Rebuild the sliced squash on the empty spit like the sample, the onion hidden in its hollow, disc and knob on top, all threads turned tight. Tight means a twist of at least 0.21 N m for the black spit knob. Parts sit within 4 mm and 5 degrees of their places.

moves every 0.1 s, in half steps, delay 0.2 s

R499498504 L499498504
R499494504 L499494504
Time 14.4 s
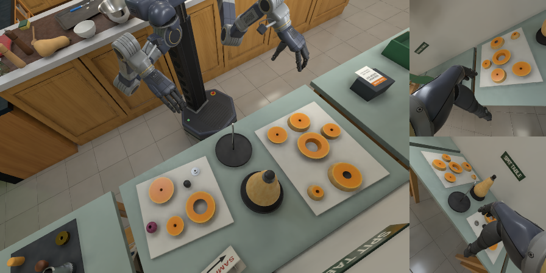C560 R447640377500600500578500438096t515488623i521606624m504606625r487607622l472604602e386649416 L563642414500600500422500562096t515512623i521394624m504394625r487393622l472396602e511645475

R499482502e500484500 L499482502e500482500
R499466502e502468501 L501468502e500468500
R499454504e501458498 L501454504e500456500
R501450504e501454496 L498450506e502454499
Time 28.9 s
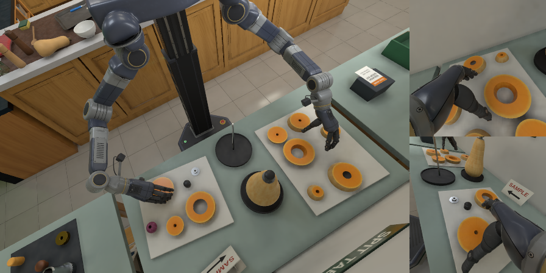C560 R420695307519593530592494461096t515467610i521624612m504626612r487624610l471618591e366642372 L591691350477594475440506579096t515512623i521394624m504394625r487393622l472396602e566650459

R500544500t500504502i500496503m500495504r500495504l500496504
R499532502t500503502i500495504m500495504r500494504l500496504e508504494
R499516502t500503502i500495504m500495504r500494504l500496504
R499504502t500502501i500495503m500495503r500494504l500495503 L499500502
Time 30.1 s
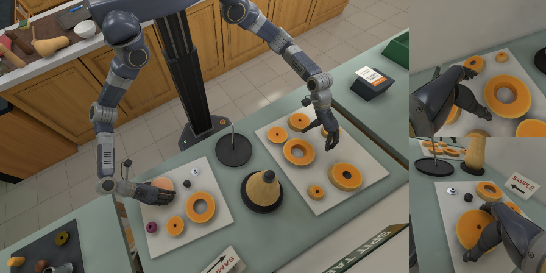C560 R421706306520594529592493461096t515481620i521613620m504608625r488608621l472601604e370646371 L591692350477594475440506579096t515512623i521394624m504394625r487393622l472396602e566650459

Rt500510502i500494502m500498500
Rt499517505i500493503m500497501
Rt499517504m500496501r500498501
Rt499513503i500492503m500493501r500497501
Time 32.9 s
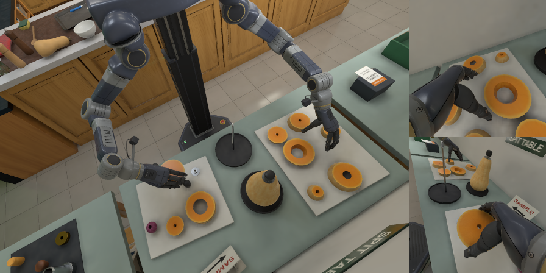C560 R441677317518594530593494465096t515487622i521611622m504607625r488605621l472602603e365641373 L591691350477594475440506579096t515512623i521394624m504394625r487393622l472396602e566650459

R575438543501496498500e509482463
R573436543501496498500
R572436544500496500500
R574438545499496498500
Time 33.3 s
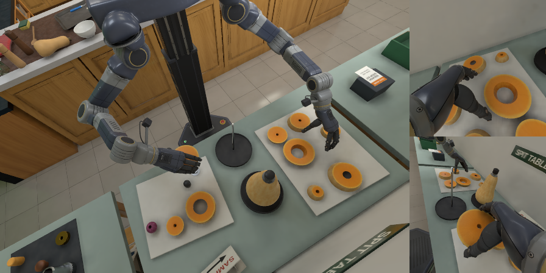C560 R458664326516594531595494468096t515487622i521610622m504607625r488605621l472602603e366637366 L591692350477594475440506579096t515512623i521394624m504394625r487393622l472396602e566650459

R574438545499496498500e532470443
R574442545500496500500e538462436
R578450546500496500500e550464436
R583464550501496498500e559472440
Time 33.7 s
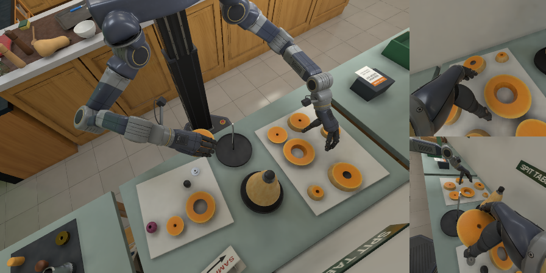C560 R474650336515594531596494472096t515487622i521610622m504607625r488605621l472602603e372631354 L591692350477594475440506579096t515512623i521394624m504394625r487393622l472396602e566650459

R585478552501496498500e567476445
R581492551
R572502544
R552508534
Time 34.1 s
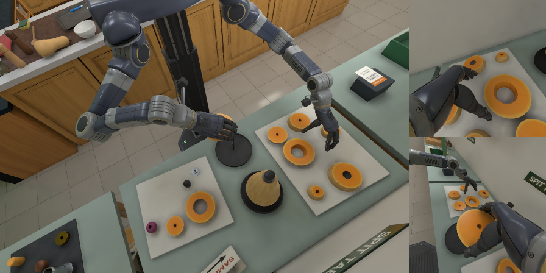C560 R493644347515594532597494475096t515487622i521610622m504607625r488605621l472602603e384624341 L591692350477594475440506579096t515512623i521394624m504394625r487393622l472396602e566650459

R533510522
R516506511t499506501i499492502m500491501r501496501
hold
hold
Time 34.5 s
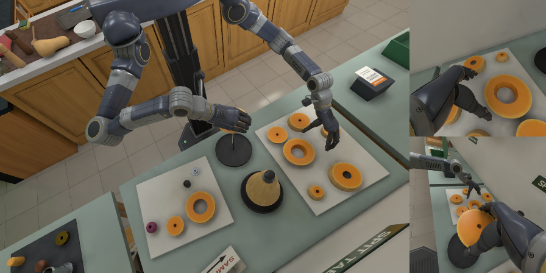C560 R504646353515594532596494475096t515487622i521610622m504607625r488605621l472602603e396624335 L591692350477594475439506579096t515512623i521394624m504394625r487393622l472396602e566650460

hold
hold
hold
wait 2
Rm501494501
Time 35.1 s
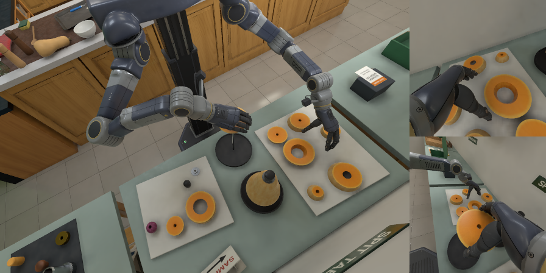C560 R504646353515594532596493474096t516486622i521609622m504605625r488604622l472602603e396624335 L591692350477594475440506579096t515512623i521394624m504394625r487393622l472396602e566650460

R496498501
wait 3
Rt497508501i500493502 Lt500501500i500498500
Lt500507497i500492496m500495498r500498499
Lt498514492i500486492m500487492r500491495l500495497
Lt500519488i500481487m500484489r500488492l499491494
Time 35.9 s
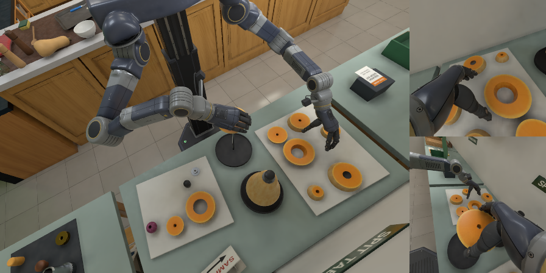C560 R504646353515594532596493474096t515487622i521609622m504605625r488604622l472602603e396624335 L591692350477594475440506579096t515513623i521394624m504394625r487393622l472396602e566650460

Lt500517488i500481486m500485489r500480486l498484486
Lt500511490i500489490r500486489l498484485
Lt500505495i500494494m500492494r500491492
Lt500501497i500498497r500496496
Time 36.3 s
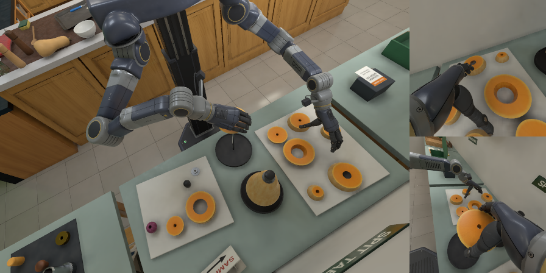C560 R504646353515594532596493474096t515487622i521609622m504605625r488604622l472602603e396624335 L591692350477594475440506579096t515534610i521374611m504376613r487375610l471384593e566650460

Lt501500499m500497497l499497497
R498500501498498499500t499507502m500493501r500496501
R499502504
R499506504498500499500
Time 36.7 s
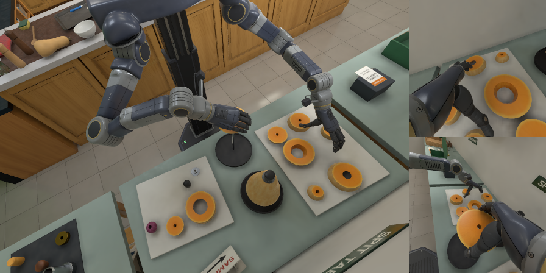C560 R504646353515594532596493475096t515487622i521609622m504605625r488604622l472602603e396624335 L591692350477594475440506579096t515536606i521370607m504370608r487369604l470376585e566650460

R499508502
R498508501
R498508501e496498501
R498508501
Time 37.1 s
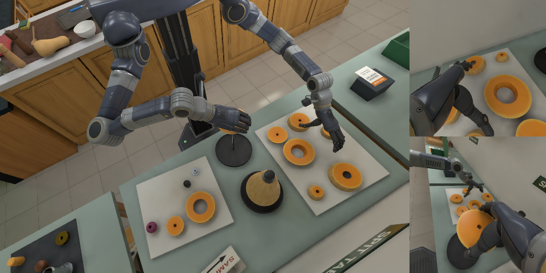C560 R504648353515594531597493475096t515485621i521608622m504605625r488603622l472602603e396625335 L591692350477594475440506579096t515536606i521370607m504370608r487369604l469376585e566650460

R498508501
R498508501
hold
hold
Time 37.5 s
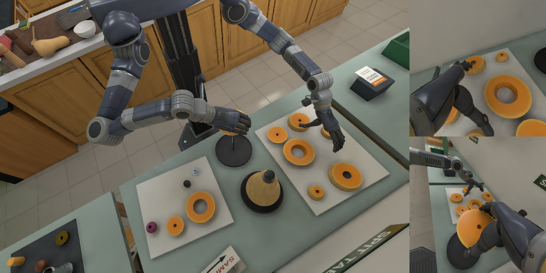C560 R504650353515594531597493475096t515486622i521609622m504605625r488603622l472602603e395625336 L591692350477594475440506579096t515536606i521370607m504370608r487369604l469376585e566650460

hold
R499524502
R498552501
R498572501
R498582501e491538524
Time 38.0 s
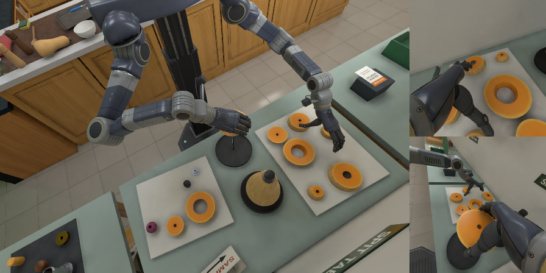C560 R504652353515594531597493475096t515486622i521609622m504605625r488603622l472602603e395627337 L591692350477594475440506579096t515536606i521370607m504370608r487369604l469376585e566650460

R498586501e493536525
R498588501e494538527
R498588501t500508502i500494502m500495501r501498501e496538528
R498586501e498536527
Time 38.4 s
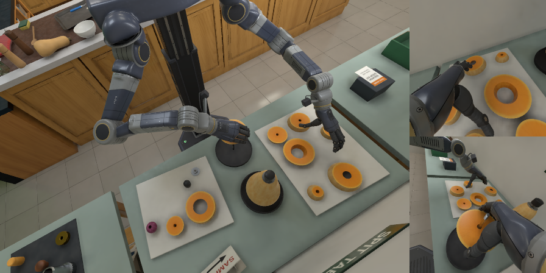C560 R504670353515594531597493475096t515486622i521609622m504605625r488603622l472602603e393636342 L591692350477594475440506579096t515536606i521370607m504370608r487369604l469376585e566650460

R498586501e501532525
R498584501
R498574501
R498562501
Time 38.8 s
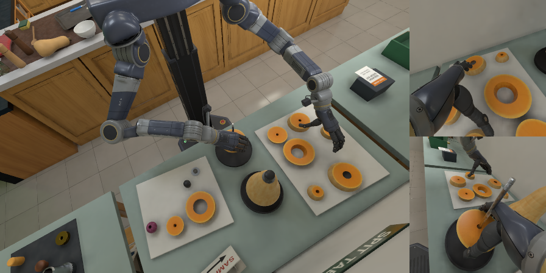C560 R504690353515594531597493475096t516486622i521609622m504605626r488604622l472602603e393644348 L591692350477594475440506579096t515536606i521370607m504370608r487369604l469376585e566650460

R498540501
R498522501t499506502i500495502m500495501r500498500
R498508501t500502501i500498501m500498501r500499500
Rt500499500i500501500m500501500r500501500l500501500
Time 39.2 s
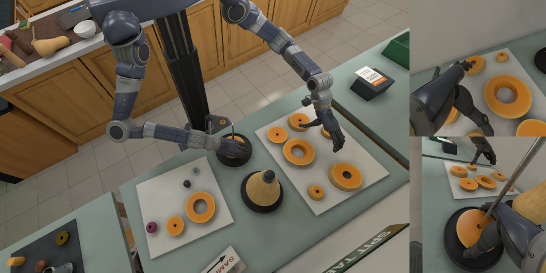C560 R504704353515594531597493475096t516486622i521609622m504605626r488604622l472602603e394649353 L591692350477594475440506579096t515536606i521370607m504370608r487369604l469376585e566650460

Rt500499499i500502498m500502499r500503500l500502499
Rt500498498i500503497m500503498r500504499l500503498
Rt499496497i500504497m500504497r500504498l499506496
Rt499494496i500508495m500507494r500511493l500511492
